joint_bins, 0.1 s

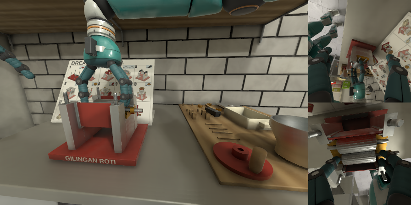R joints 105 33 -77 74 -72 90 3, 481 1 126, -12 7 -99, -49 -87 0, 95, tips 0 -57 145, 12 55 147, -12 55 147. L joints 83 60 -45 79 -72 99 33, 516 204 195, -6 -42 -91, 99 -13 0, 126, tips 0 75 146, 12 -74 147, -12 -74 147. Torso joints 481. Base. Head -20 14. Camera 196 -32 186, 91 -33 -24, -34 -94 0

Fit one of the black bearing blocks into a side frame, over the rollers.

131 128 130 126 130 131 128 193 128 128 128 128 128 128 128 128 128 128 128 128 128 128 128 128 254 128 128 128 128 128 128 128 128 128 128 128 128 128 128 128
